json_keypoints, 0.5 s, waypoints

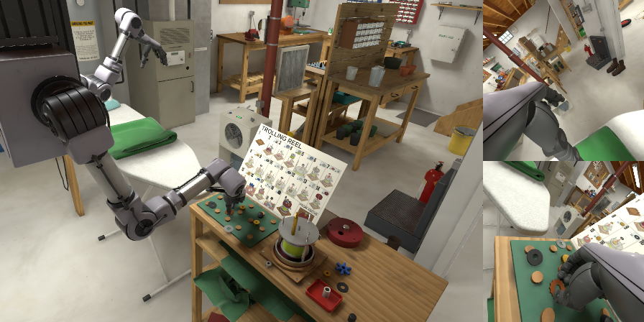R 517 -223 20, 0 0 -100, 76 65 0, 20, tips 15 29 124, 22 65 125, 5 64 125, -11 40 66, -27 38 60. L 592 425 415, 0 0 -100, -100 0 0, 96, tips 15 12 123, 26 -105 124, 5 -106 125, -16 -106 122, -40 -102 103. Base. Camera -152 -919 805, 62 60 -51, 73 -68 7
{"right": {"points": [516.3, -223.9, 140.1, 501.1, -236.5, 20.0, 531.9, -210.2, 20.2], "thumb": [14.7, 29.1, 124.3], "index": [22.1, 64.9, 125.4], "middle": [5.0, 64.2, 125.3], "ring": [-11.3, 40.0, 65.7], "little": [-27.0, 37.6, 59.6]}, "left": {"points": [592.4, 424.7, 535.4, 534.4, 424.8, 415.4, 650.4, 424.8, 415.4], "thumb": [15.0, 12.0, 123.1], "index": [25.9, -105.4, 124.4], "middle": [5.0, -106.2, 125.3], "ring": [-16.1, -106.4, 121.7], "little": [-39.7, -102.0, 103.2]}, "base": [0.0, 0.0, 0.000]}

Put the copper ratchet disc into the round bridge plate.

{"right": {"points": [516.1, -223.9, 136.4, 508.4, -230.4, 16.4, 524.6, -216.5, 16.5], "thumb": [14.9, 33.2, 124.3], "index": [22.1, 59.9, 125.4], "middle": [5.0, 59.2, 125.3], "ring": [-11.5, 40.0, 65.8], "little": [-27.3, 37.5, 59.7]}, "left": {"points": [592.5, 424.6, 535.4, 534.5, 424.7, 415.4, 650.5, 424.6, 415.4], "thumb": [15.0, 11.9, 123.1]}, "base": [0.0, -0.1, 0.000]}
